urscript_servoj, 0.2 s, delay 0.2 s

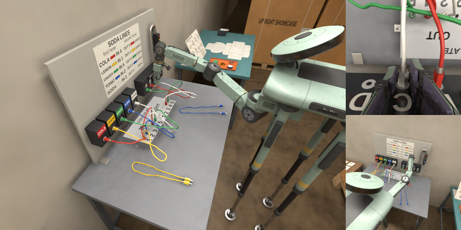R joints 23 107 -81 44 94 -100 9, 917 8 203, 15 3 -99, -23 97 0, 21. Torso joints 618. Base. Camera 170 938 915, 41 -62 -66, -84 -55 -1
servoj([0.3984, 1.8710, -1.4095, 0.7617, 1.6407, -1.7498, 0.1649])
rq_move(209)
set_torso([0.618])
set_base([0.000, 0.000, 0.0000])

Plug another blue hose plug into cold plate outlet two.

servoj([0.3949, 1.8778, -1.4069, 0.7520, 1.6410, -1.7591, 0.1609])
rq_move(196)
